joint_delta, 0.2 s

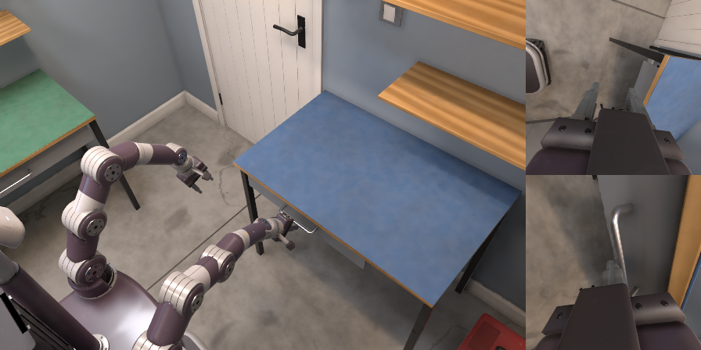R joints -17 61 44 23 -65 14 -13, 714 -41 661, 72 -1 -69, 69 0 72, 0. L joints 8 28 5 99 5 30 78, 544 244 845, 31 0 -95, 95 0 31, 52. Torso joints 540. Base. Camera 68 -708 2066, 40 51 -76, 71 -70 -9

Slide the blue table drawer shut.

R502506504483494496507500 L500500500500500500500500 B500500500
